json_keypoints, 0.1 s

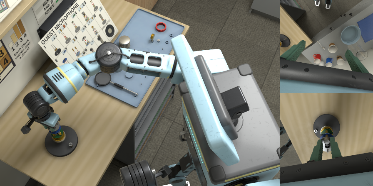R 604 -267 202, 0 -1 -100, 80 -59 0, 21. L 336 144 454, 0 0 -100, 0 100 0, 110. Base. Camera 388 359 1464, -12 -48 -87, -97 24 1
{"right": {"points": [604.0, -265.8, 322.2, 587.2, -254.7, 202.1, 620.4, -279.2, 202.3]}, "left": {"points": [336.2, 144.4, 573.9, 336.2, 209.1, 453.8, 336.3, 79.1, 454.1]}, "base": [0.0, 0.0, 0.000]}

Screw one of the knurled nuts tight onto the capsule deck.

{"right": {"points": [603.5, -265.8, 322.2, 580.1, -260.4, 202.0, 627.5, -273.5, 202.3]}, "left": {"points": [336.3, 144.0, 574.2, 336.3, 208.8, 454.1, 336.3, 78.8, 454.3]}, "base": [0.1, 0.0, 0.000]}
